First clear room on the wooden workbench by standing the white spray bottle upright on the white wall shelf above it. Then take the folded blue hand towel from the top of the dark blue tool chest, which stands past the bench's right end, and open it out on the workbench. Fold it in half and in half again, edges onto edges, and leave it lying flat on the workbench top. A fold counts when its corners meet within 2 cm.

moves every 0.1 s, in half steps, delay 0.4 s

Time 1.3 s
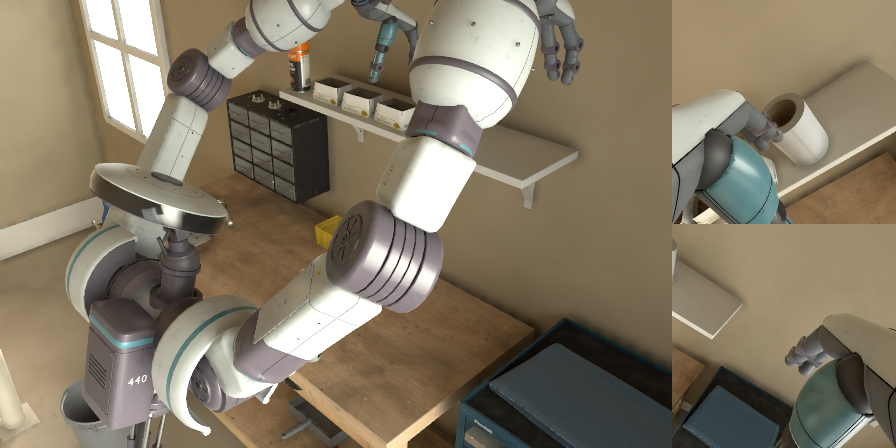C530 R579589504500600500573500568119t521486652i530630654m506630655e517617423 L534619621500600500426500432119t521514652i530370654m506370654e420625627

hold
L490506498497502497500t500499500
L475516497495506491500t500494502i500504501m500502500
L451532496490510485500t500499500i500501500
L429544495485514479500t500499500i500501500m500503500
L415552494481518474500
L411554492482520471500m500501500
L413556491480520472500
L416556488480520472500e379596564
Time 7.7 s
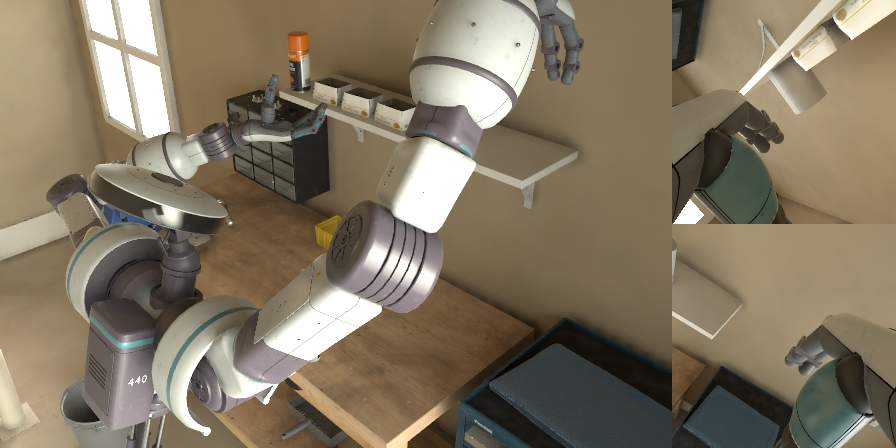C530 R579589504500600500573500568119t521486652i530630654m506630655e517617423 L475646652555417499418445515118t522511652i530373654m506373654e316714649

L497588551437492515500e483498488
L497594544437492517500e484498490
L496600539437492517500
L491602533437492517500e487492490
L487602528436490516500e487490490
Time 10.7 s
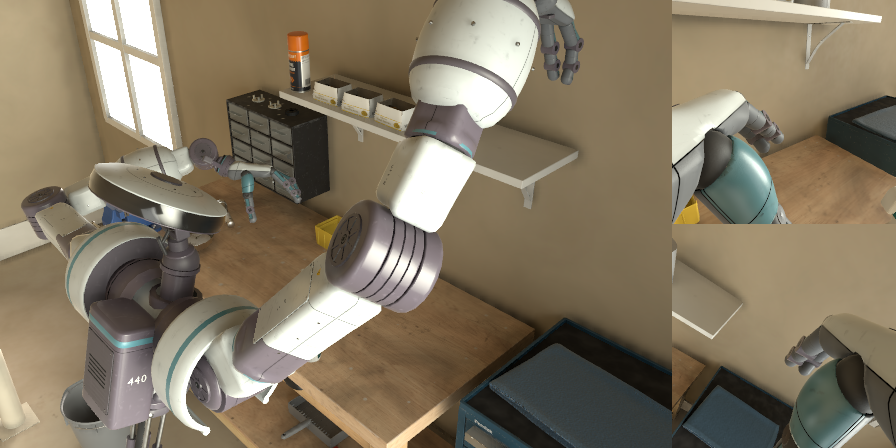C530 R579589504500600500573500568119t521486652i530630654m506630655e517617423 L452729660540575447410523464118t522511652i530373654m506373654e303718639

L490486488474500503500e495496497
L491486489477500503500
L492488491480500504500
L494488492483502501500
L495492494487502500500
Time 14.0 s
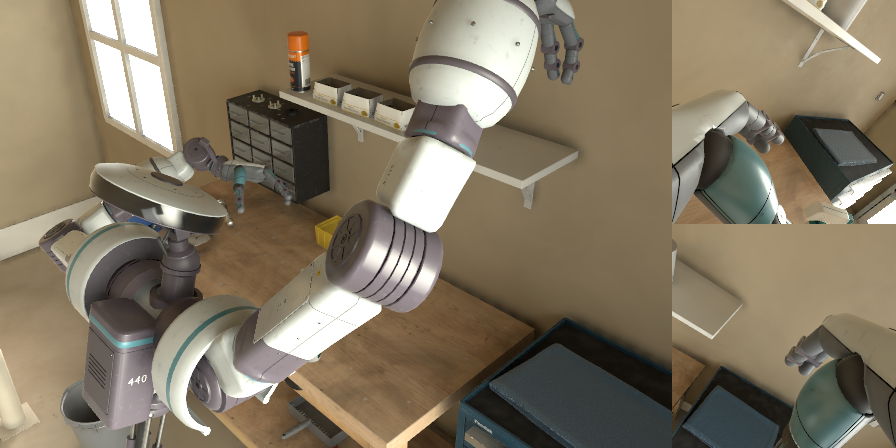C530 R579588504500600500573500568119t521486652i530630654m506630655e517617423 L447721652537547420409500459112t522508653i530376655m506375654e311746638

L553598508503516500500m500501500
L555602507503518500500
L555600507503516500500m500501500
L555602507503516500500
R500500500 L551600503503516500500
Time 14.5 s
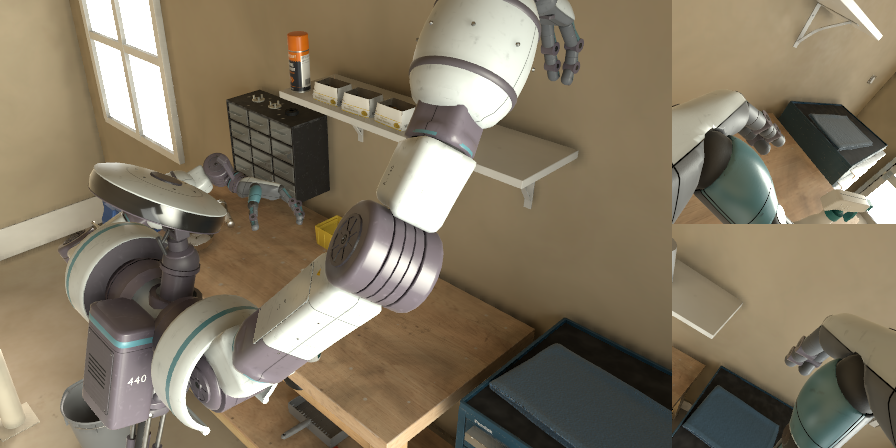C530 R579589504500600500573500568119t521486652i530630654m506630655e517617423 L457741653526548416405500470109t522506653i530377655m506376654e323755641

L545596492504514502500
L537592475504510502500
L526588453503506500500
L517582438
L510576430
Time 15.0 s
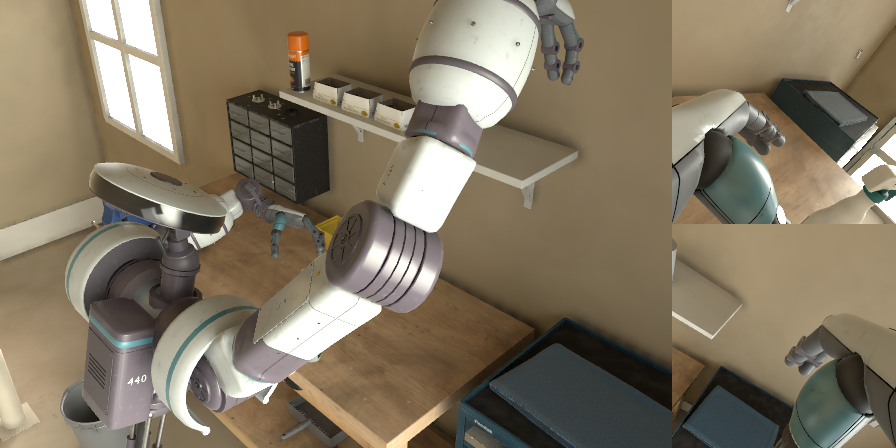C530 R579589505500600500573500568119t521486652i530630654m506630655e517617423 L469766654513549414401500485109t522507653i530377655m506377654e342769642

L510566436e480526472
L507550451
L505530471
L503512487
hold
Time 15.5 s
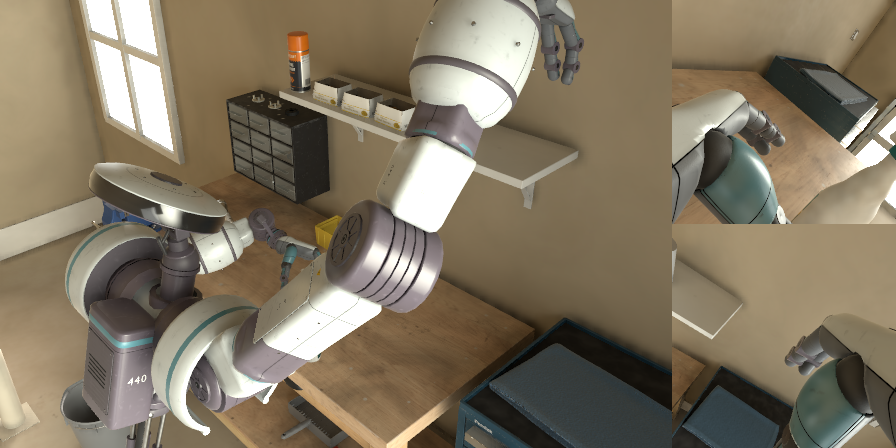C530 R579588504500600500573500568119t521486652i530630654m506630655e517617423 L473785641511550414401500488109t522507653i530377655m506377654e343777636

hold
hold
L500504484500502500500t500498500m500501500
L499510467t500495500i500503499m500504500
L500516446500502500500t500494500m500505500
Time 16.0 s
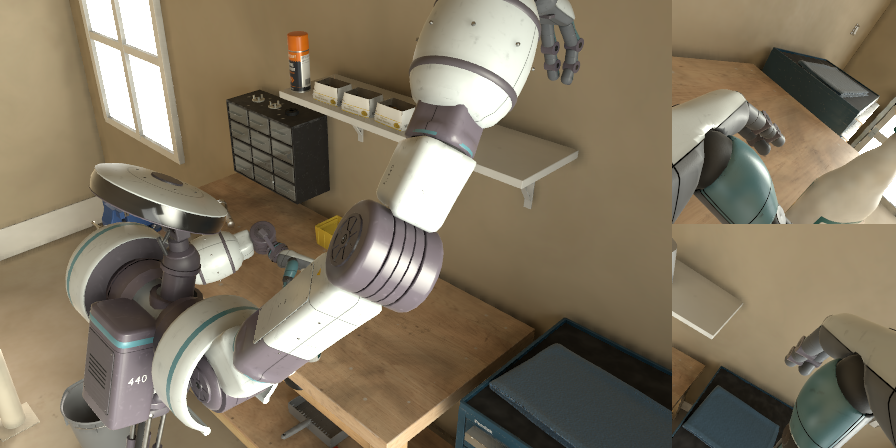C530 R579588504500600500573500568119t521486652i530630654m506630655e517617423 L474791635511550414401500487109t522507653i530377655m506377654e341780633

L502516436500502500500t499495500i500504500m500505500
L503514433t499498500i500501500m500501500
L505512439t500494501i500505501m500502500
L506512444t500499500i500502500
L508510447t500498500m500501500
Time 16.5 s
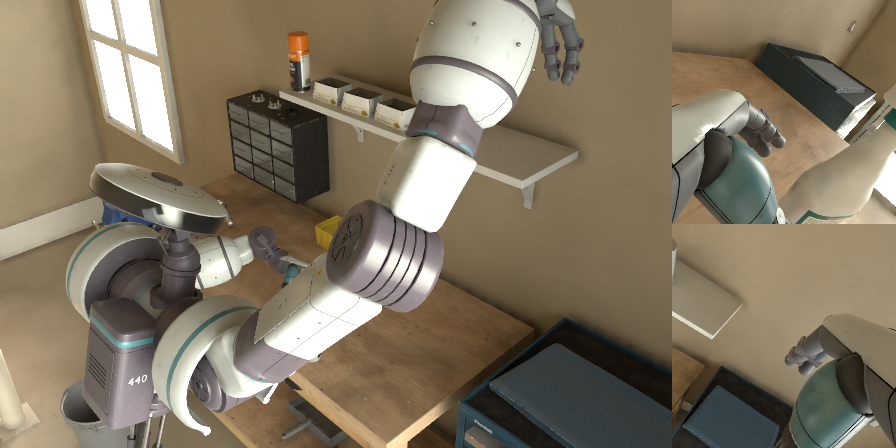C530 R579589505500600500573500568119t521486652i530630654m506630655e517617423 L474793626510550414401500489099t522501653i530381654m506382654e338782631

L507508458t500502500i500501500m500502500
L505506471i500501500
Lm500501500
L499500496
hold
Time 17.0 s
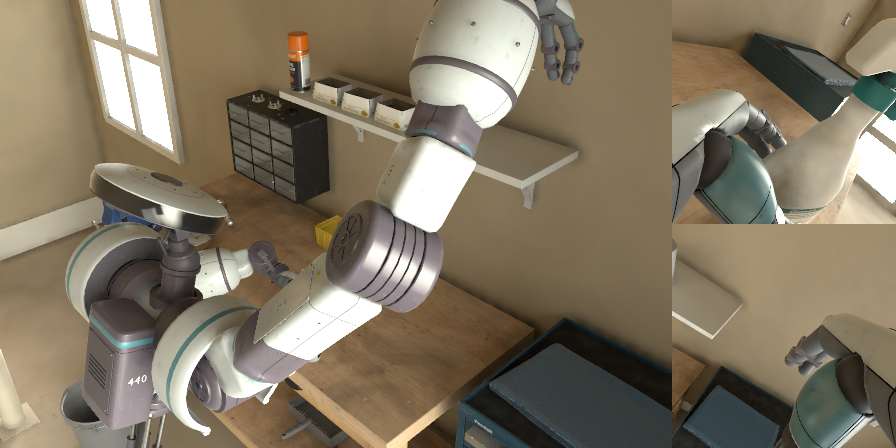C530 R579589504500600500573500568119t521486652i530630654m506630655e517617423 L475796613509550414401500489094t521498653i530384655m506383654e336784628

L500500500
hold
Lt500498500i500503500m500504500
Lt500494500i500506500m500507500
Lt500491500i500509500m500510500
Lt500490500i500510500m500511500
Lt500490500i500511500m500511500
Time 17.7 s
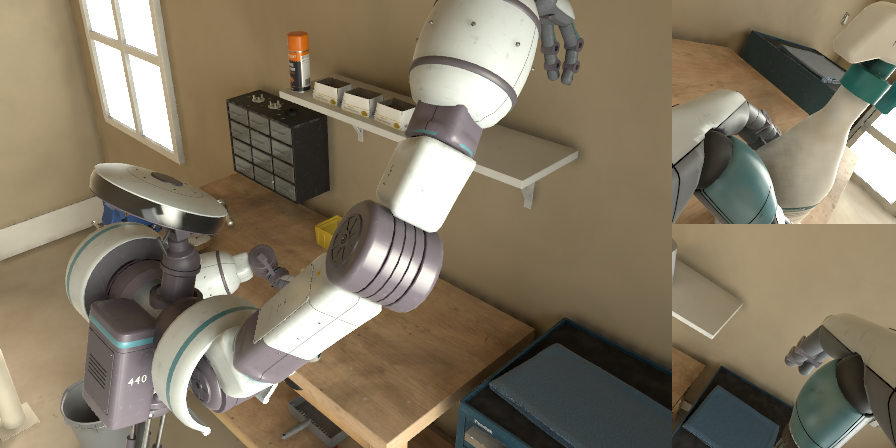C530 R579589504500600500573500568119t521486652i530630654m506630655e517617423 L476796610509550414401500489093t521499654i530386655m506385654e336785626

Lt500490500i500511500m500511500
Lt500491500i500511500m500511500
Lt500491500i500505500m500505500
Lt500501500m500501500
Lt501491499i500507499m500503499
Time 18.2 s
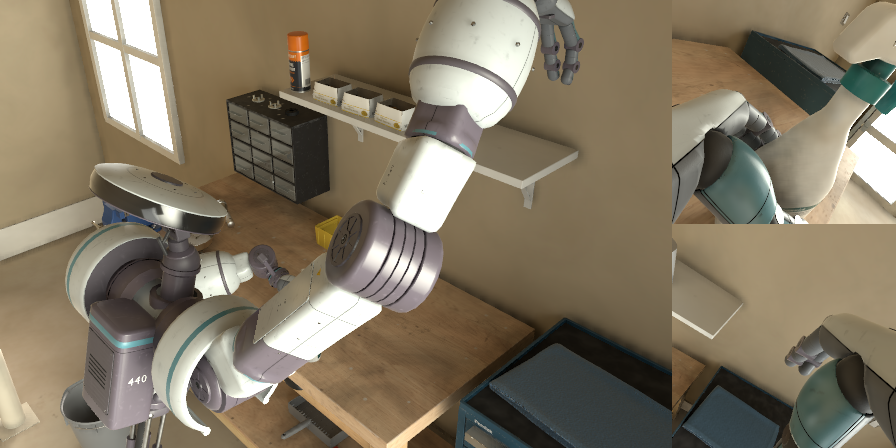C530 R579589504500600500573500568119t521486652i530630654m506630655e517617423 L476796610509550414401500489063t522485654i530401655m506402654e336785626

Lt501478496i500515497m500507498
Lt502469493i500520495m500510497
Lt502473494i500518496
Lt502472494i500521496m500513498
Lt502474495i500520496m500512498
Lt502476495i500518496m500511498
Lt501479496i499516497m500509498
L500498500t501477496i499517497m500510498
L501490502t502468493i500522495m500512497
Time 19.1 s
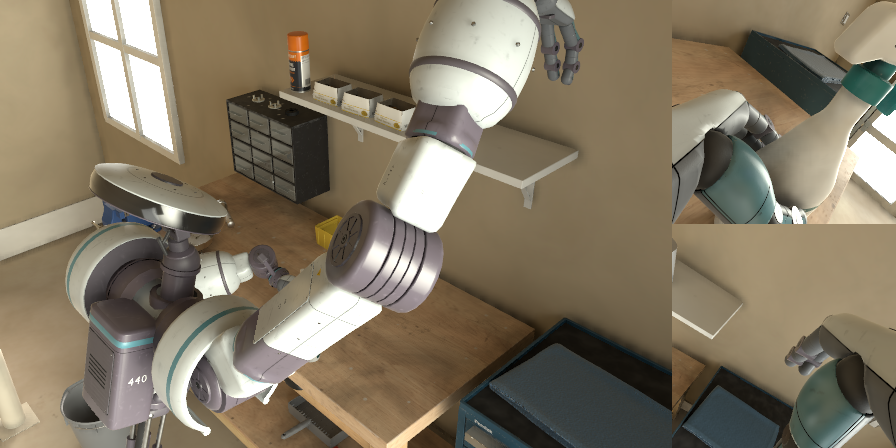C530 R579589504500600500573500568119t521486652i530630654m506630655e517617423 L476796610509550414401500489050t522478653i530408655m506408655e336785627

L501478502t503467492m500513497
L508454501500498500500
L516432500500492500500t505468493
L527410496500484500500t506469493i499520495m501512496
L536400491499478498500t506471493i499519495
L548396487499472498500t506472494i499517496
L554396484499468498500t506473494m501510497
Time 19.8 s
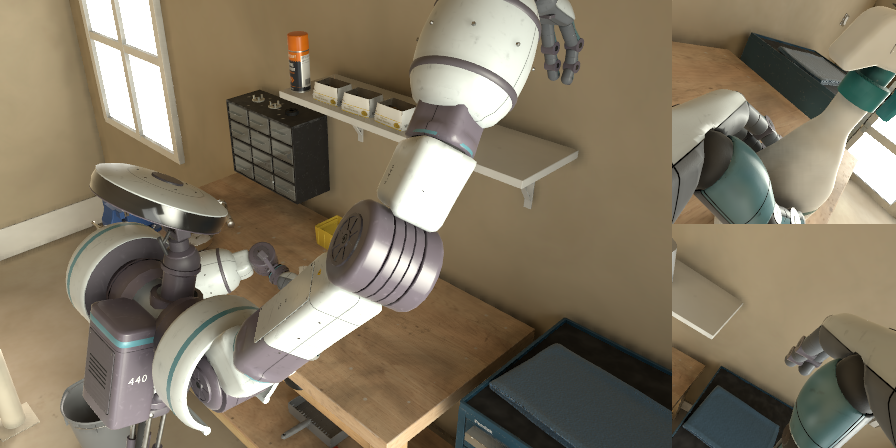C530 R579589505500600500573500568119t521486652i530630654m506630655e517617423 L476793611510550414401500489050t519479653i530409655m505408655e336784628

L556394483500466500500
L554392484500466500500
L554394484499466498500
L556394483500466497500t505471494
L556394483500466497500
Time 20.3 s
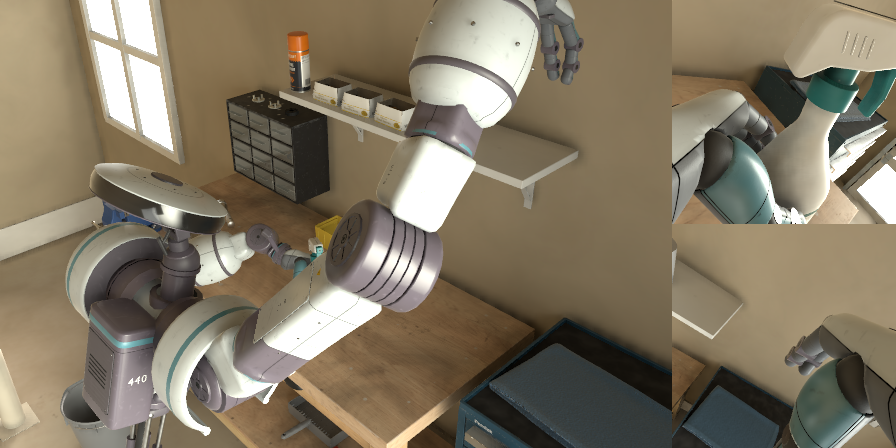C530 R579589505500600500573500568119t521486652i530630654m506630655e517617423 L489767608529550418406500467050t520479653i529410654m506409655e341777636

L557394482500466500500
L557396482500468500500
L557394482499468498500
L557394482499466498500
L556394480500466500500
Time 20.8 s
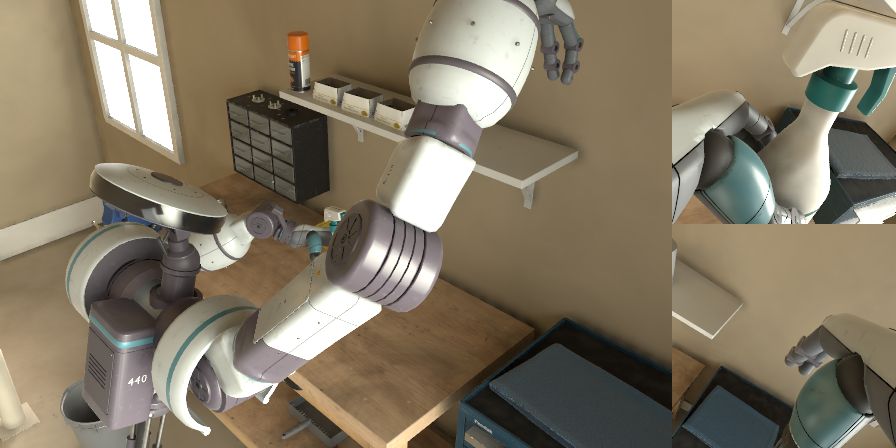C530 R579588505500600500573500568119t521486652i530630654m506630655e517617423 L502744605549550429417500444050t520479653i529410654m506409655e355775642

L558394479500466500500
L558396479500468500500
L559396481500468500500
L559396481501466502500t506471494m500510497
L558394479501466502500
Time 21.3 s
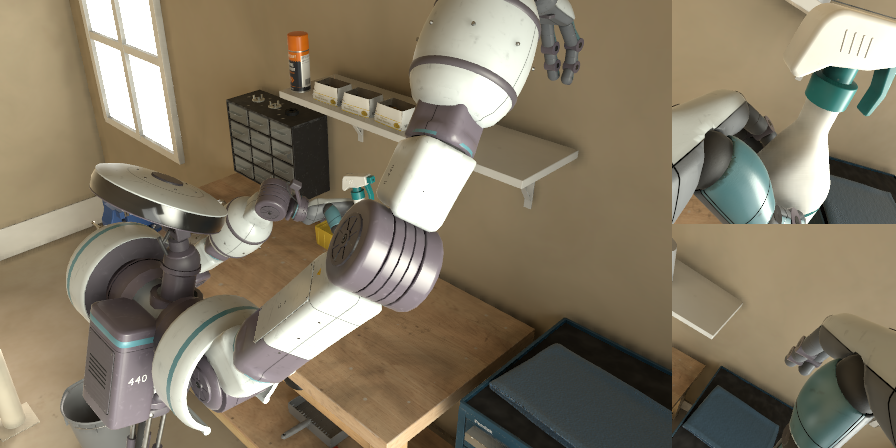C530 R579589505500600500573500568119t521486652i530630654m506630655e517617423 L519715601569550447439500421050t520479653i529410654m506409655e398769649

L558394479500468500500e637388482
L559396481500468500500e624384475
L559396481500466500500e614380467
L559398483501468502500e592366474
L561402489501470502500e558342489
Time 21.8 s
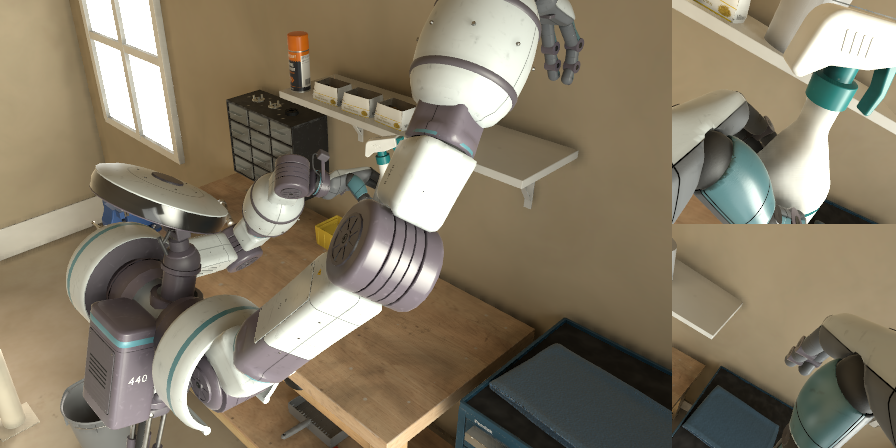C530 R579589505500600500573500568119t521486652i530630654m506630655e517617423 L533692597580550467462500408050t521479653i529410654m505409655e429751648

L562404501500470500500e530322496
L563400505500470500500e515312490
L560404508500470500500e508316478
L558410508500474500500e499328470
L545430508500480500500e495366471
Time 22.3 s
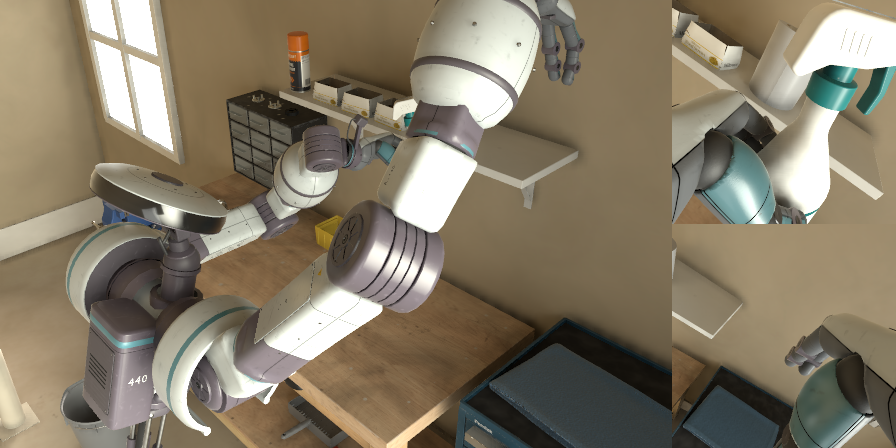C530 R580589504500600500573500568119t521486652i530630654m506630655e517617423 L549668594586550489488500401050t521479653i529410654m505409655e454719642

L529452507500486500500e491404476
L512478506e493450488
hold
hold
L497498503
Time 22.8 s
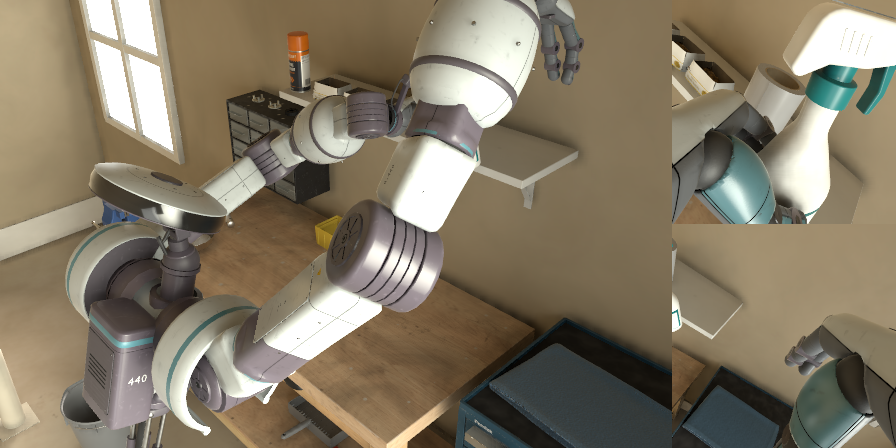C530 R579588504500600500573500568119t521486652i530630654m506630655e517617423 L564646596586550510512500401050t521479653i529410654m505409655e456676636

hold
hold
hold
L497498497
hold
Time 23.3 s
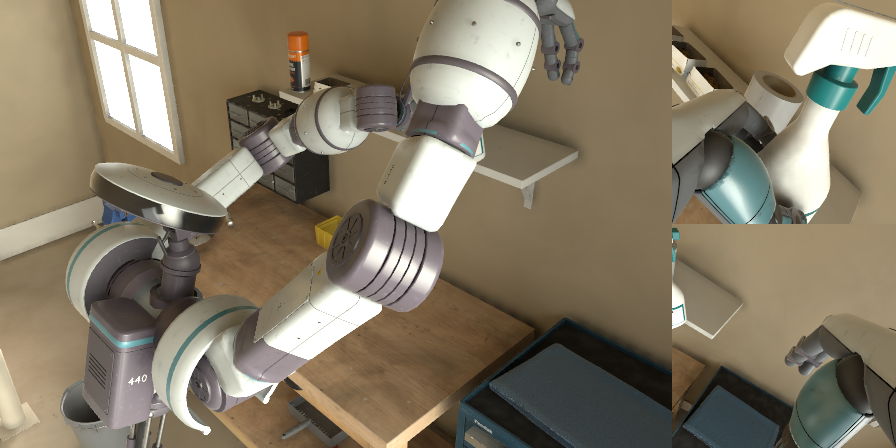C530 R579589505500600500573500568119t521486652i530630654m506630655e517617423 L566643597586550513515500401050t521479653i529410654m505409655e455670634

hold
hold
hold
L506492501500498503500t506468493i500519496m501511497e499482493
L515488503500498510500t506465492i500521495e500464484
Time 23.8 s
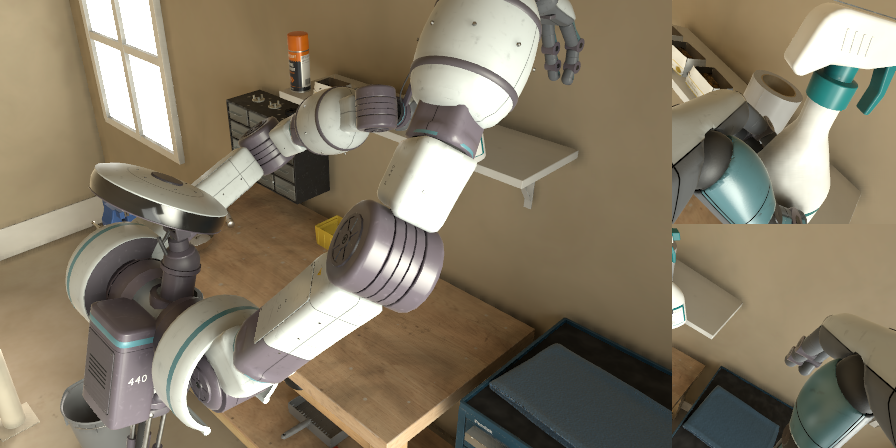C530 R579589505500600500573500568119t521486652i530630654m506630655e517617423 L566643597586550513515500401050t521479653i529410654m505409654e455670634

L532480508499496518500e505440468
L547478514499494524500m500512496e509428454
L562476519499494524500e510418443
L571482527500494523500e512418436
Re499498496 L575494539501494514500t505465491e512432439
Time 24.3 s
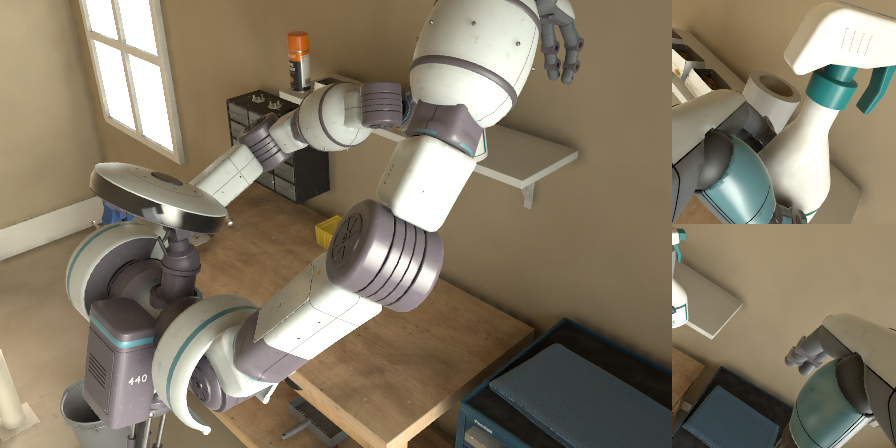C530 R579589505500600500573500568119t521486652i530630654m506630655e517617423 L569643598582556514516501401049t521479653i529410655m506409655e456665631

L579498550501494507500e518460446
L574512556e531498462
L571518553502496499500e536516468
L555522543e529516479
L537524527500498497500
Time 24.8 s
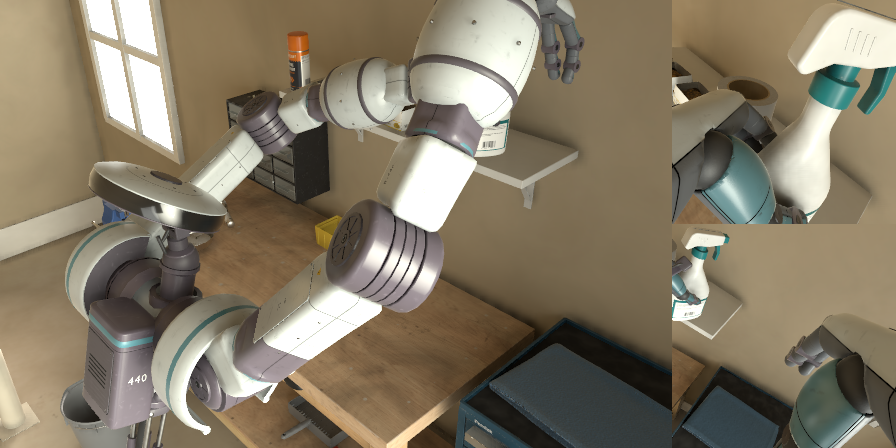C530 R579589504500600500573500568119t521486652i530630654m506630655e517616422 L587641606571568518521504402049t522479653i529410655m505409654e460648616

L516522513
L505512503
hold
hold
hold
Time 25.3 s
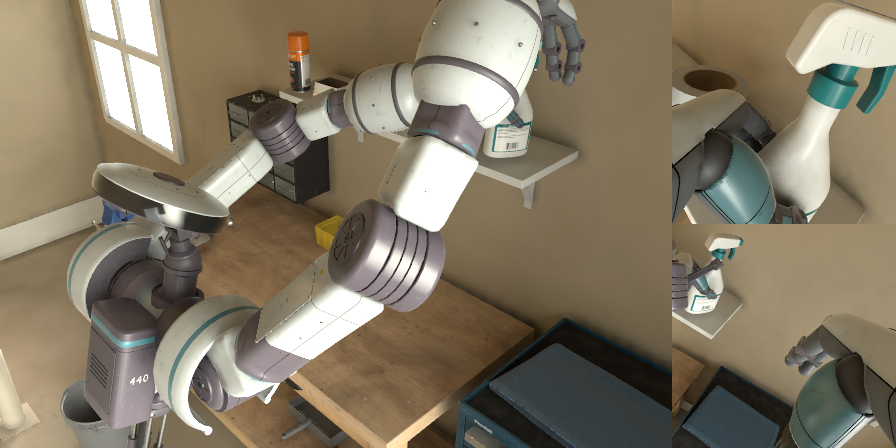C530 R580589505500600500573500568119t521486652i530630654m506630655e517617423 L600647615570569519523503403049t522479653i529410655m505409654e466651611

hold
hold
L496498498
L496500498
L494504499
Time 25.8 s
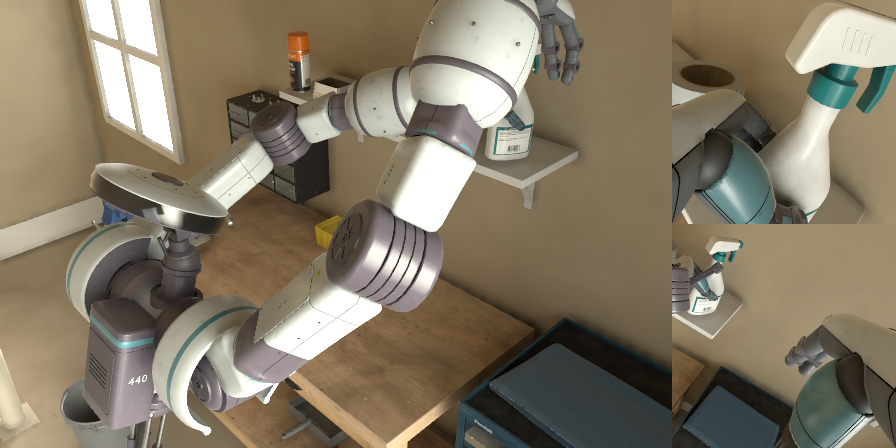C530 R579589505500600500573500568119t521486652i530630654m506630655e517617423 L601649616571568519523504403049t522479653i529410655m505409654e467653612

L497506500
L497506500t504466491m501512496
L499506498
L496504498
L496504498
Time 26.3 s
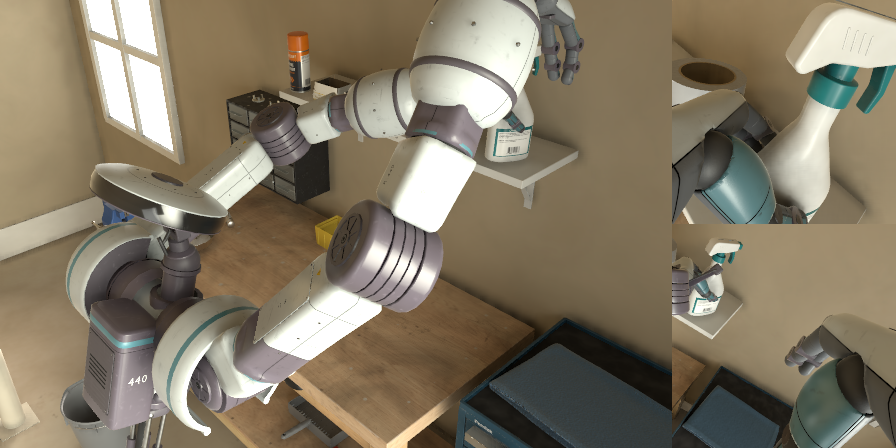C530 R579589505500600500573500568119t521486652i530630654m506630655e517617423 L600650616571568520523504403049t522479653i529410655m505409654e467653612

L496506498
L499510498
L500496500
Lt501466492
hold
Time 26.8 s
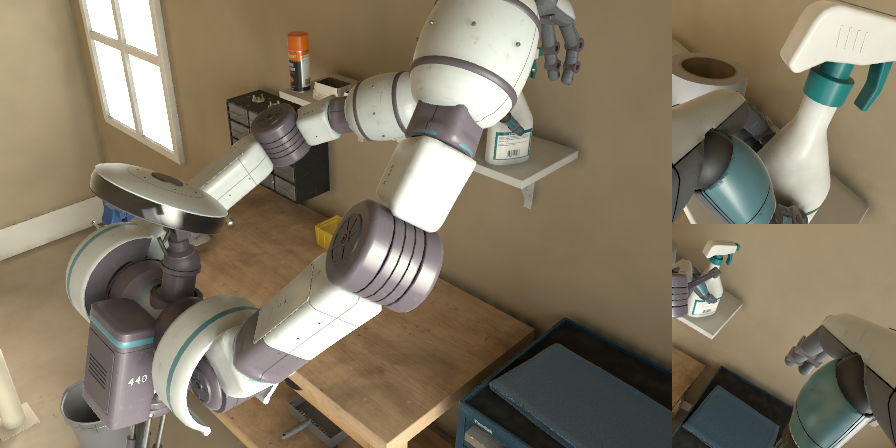C530 R579588504500600500573500568119t521486652i530630654m506630655e517617423 L600652616571568520523504403049t523479653i529409655m505409654e466655614

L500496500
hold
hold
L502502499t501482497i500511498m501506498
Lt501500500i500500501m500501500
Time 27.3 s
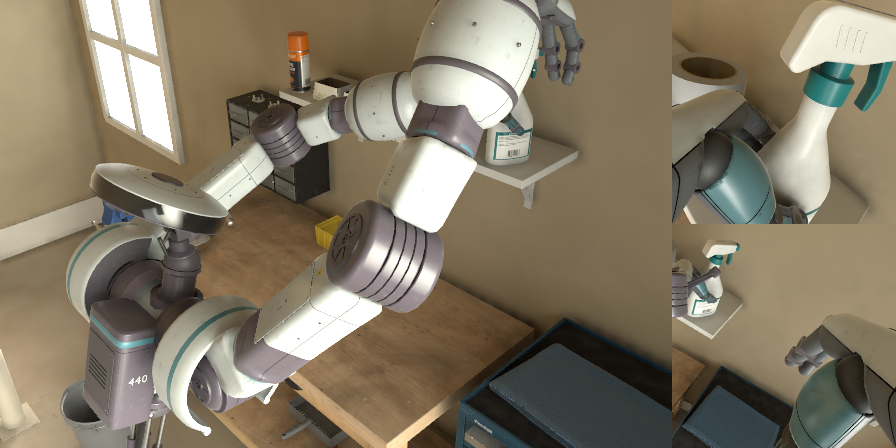C530 R580589505500600500573500568119t521486652i530630654m506630655e517617423 L600652616571568519523504403049t522479653i529410655m505409654e467655613

Li500499500m500499500
L500502500t500501500
Li500500499m500499500
Lt500501500i500499500
Lt500504500i500495500m500495500
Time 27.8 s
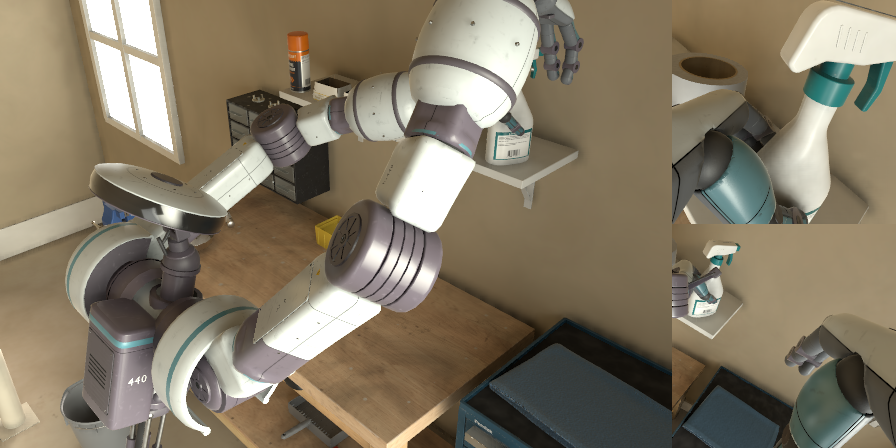C530 R579588504500600500573500568119t521486652i530630654m506630655e517617423 L600652616571568519523504403052t522480653i529408655m506408655e467655613

Lt499506500i500491500m500492500
Lt499508500i500489500m500490500
Lt499508500i500490500m500490500
Lt500508500i500491500m500490500
Lt500505500
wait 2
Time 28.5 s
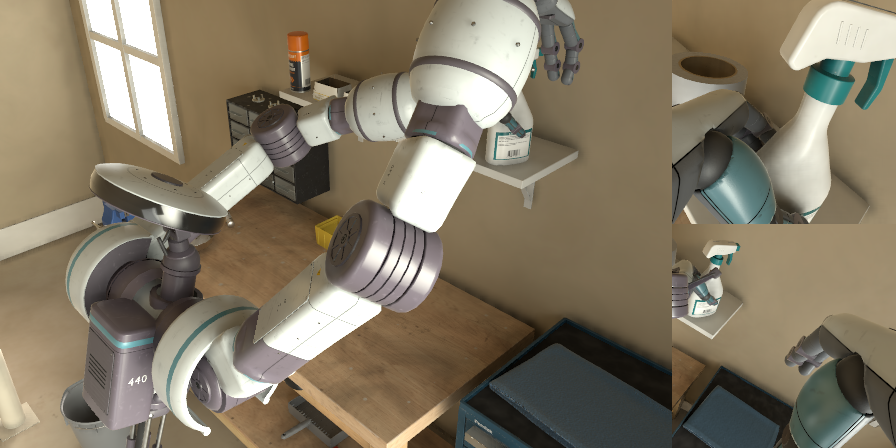C530 R579589504500600500573500568119t521486652i530630654m506630655e517617423 L600652616571568519523504403071t522488653i529397655m505398655e467655613

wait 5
R500508500500498500500t500503501i500497501m500497500 L492498499
R500522497500496500500t500506501i500493501m500493500 L482494497
R502540496500492500500t500510501i500490501m500490500 L462490492
R502556493500490500500t500511501i500490500m500489500 L449488485
R502574490500486500500t500510500i500491500m500489500 L434486482e458484537
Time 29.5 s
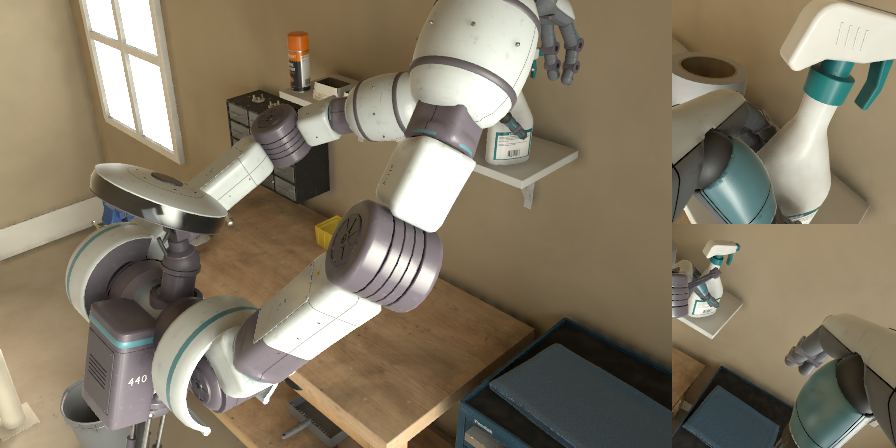C530 R579589504500600500573500568119t521486652i530630654m506630655e517617423 L600652616571568519523504403084t521495653i529390655m505390655e467655613

R503586487501484502500t500510500i500490500m500489500 L424484479e449480539
R506592488501482502500t500510500i500490500m500489500 L414484480
R504592489500482500500t500502500i500499500m500499500 L412490481500502500500e437474540
R504590492500482500500t500513500i500493500m500496500 L408500485498504501500e424468543
R504590492501482502500t500501500i500498500 L400508491500506503500e418480551
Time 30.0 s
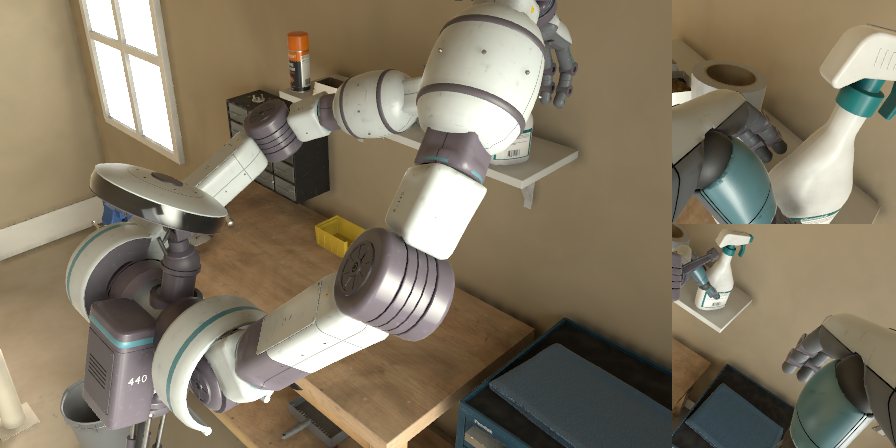C530 R580602503500600500567500574093t522501654i530614655m506615654e522628412 L589649613571568520523504403084t521495653i529390655m505390655e458652622

R501590492501482502500t500502500i500497500m500495500 L391520493500508503500e420498557
R502594490498484501500t500504500i500497500 L387532497500508503500e417512562
R504590492500484500500t501517498i500490499m500495499 L387532497498510501500e396490553
R507592492500482500500t500500499i500500499m500499500 L388534498498510504500e396488546
R504592489500482503500t500494500i500503500m500501500 L388534498498510504500e397502547
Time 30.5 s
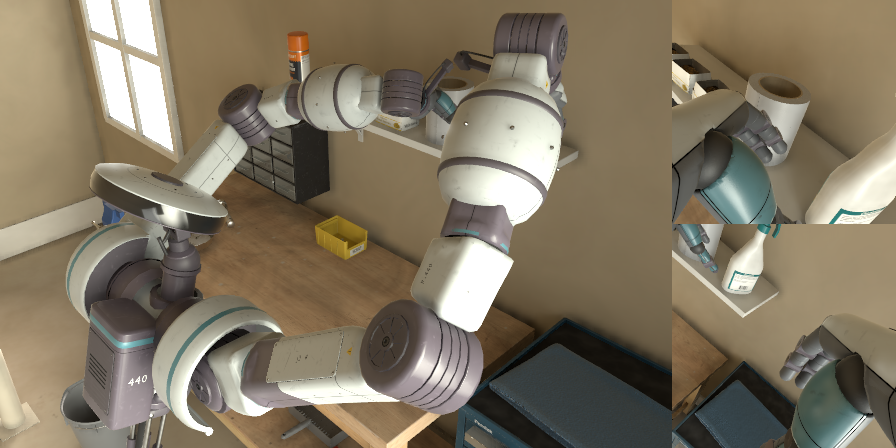C530 R581622501501600500556499583073t522513654i530605655m506607654e528642402 L568648609572567518521504402084t521495653i529390655m505390655e444647631

R503590487500482503500 L392538500501512504500e407524550
R504592492500482500500 L402542510504518505500e405534548
R505590493500482500500t500499500 L417546518506522508500e399542550
R505590493498484501500 L430548528508528509500e397550547
R504592489498484501500 L438552535510532510500e392558544
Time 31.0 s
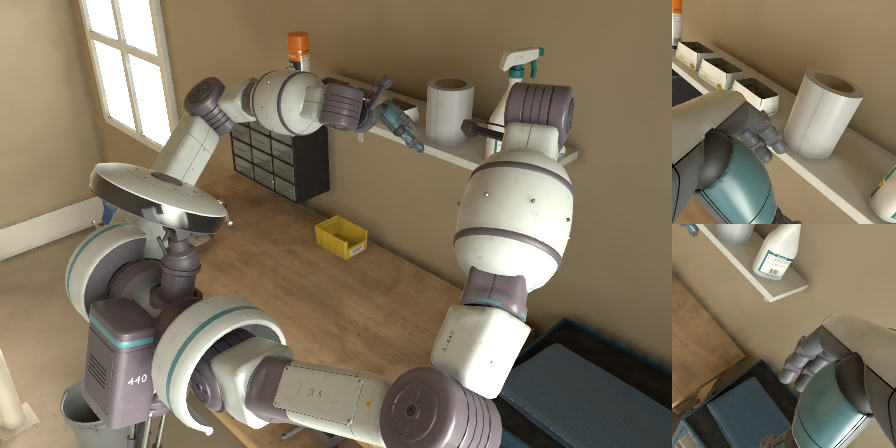C530 R581646498500600500543500590067t522516653i530603654m506603654e534662394 L540656608573567513513505401084t521495653i529390655m505390655e420648645

R502590490500482500500 L445552537513536510500e395572541
R502594490500482500500 L446556538515536509500e395584539
R505588491500482500500 L449552539515536509500
R505590491498484501500 L447554540515536509500
R502588490498482501500 L447550540515536509500
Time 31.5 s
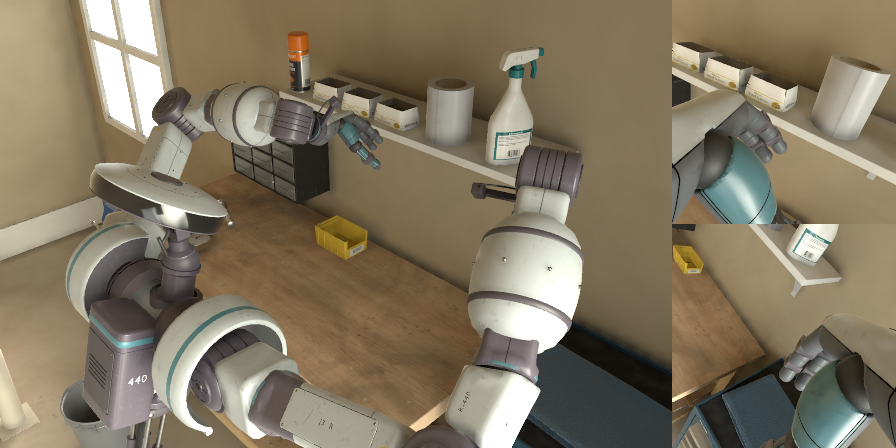C530 R583669496500600500529500596072t522512653i530604655m506604654e537682389 L520667613571570502492511401084t521495653i529390655m505390655e395659657

R501592489498482501500 L446552538513536510500
R502592490500482500500 L448554537513536510500e383556492
R505592491500484500500 L449554539513536507500
R505592491500484500500e488566494 L449554539513536507500
R502592490498482501500 L449554539512536508500
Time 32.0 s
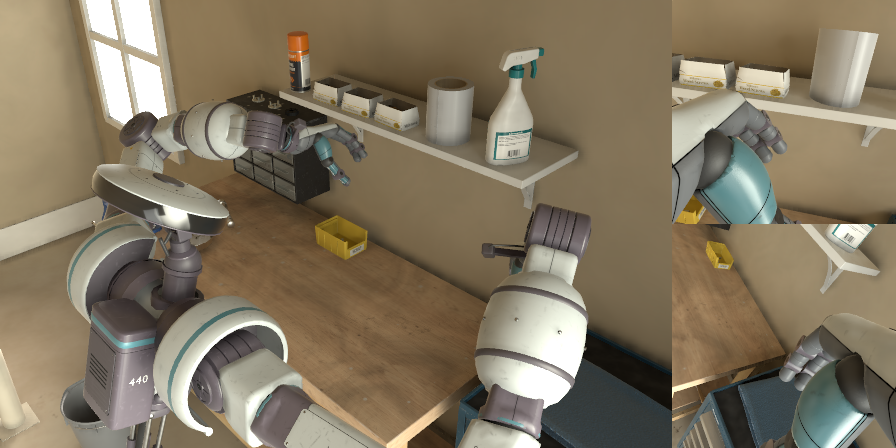C530 R584692493500600500514500599072t522512653i530604655m506604654e539703387 L506681622565576491461522411084t521495653i529390655m505390655e368678664

R502590490498482501500 L451552537515536509500
R504592492500482500500 L451554537515536509500
R506588495500484500500 L451554537513536510500
R510586500500484500500 L451554537513536510500
R514576514500484500500 L451554537513536510500
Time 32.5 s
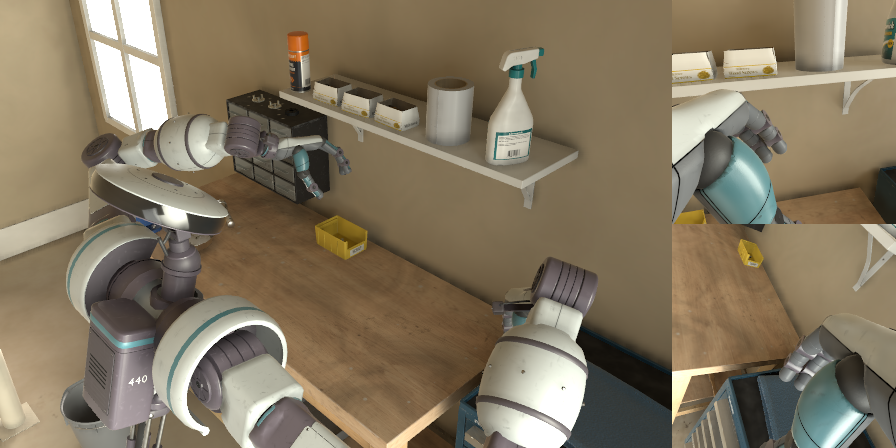C530 R584718490500600500497500600072t522512653i530604655m506604654e536724386 L491696632553583481432529433084t521495653i529390655m505390655e337693659

R518568529500484500500 L449554539515536509500
R526554551500482500500e524424504 L449554539515536509500
R530546563501482502500e532376508 L452554536515534509500
R531534560503486500500e531346513 L458546531512530508500
R527528550503490500500e526344523 L463538527511526507500
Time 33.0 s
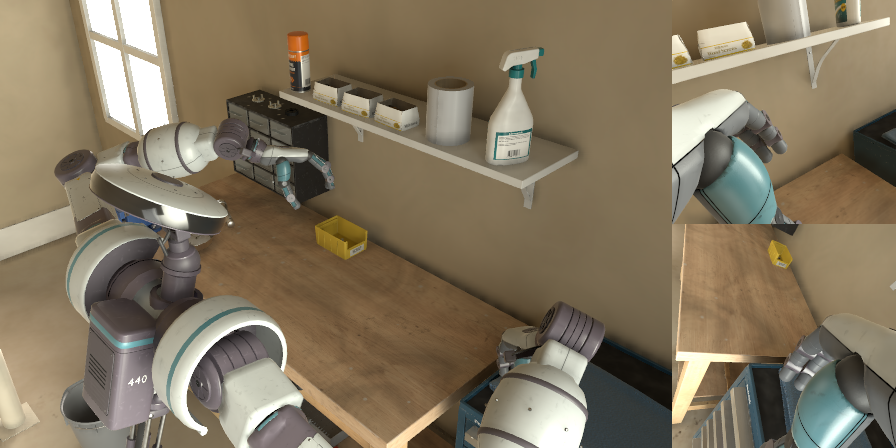C530 R587739491500600501483499599072t522512653i530604655m506604654e534731386 L478710641540589477413530462084t521495653i529390655m505390655e322700652

R526526545503492500500e526358538 L466534522509526505500
R527530550503490500500e532382556 L463540525509526508500
R529530559504488499500e539404574 L463544527512528508500
R535534569504486499500e545418587 L461544531512530508500
R535546572503486500500 L457554532513532510500
